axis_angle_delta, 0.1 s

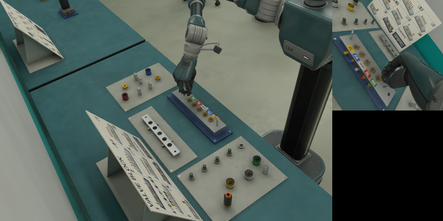R 454 -201 899, 0 -1 -100, 91 42 0, 2, tips 16 37 125, 24 51 126, 6 56 126, -10 42 57, -22 42 52. Base. Camera 957 577 1733, -31 -63 -71, -84 54 -11

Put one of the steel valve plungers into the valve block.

position: 0.1 0.0 -0.1; rotation: 0.66 0.73 0.16 3.2; gripper: 0.0; thumb: 0.0 0.9 -0.3; index: -0.1 -0.4 -0.2; middle: 0.1 -0.5 -0.2; ring: 0.0 0.0 0.0; little: 0.0 0.0 0.0
base: 0.0 0.0 0.0
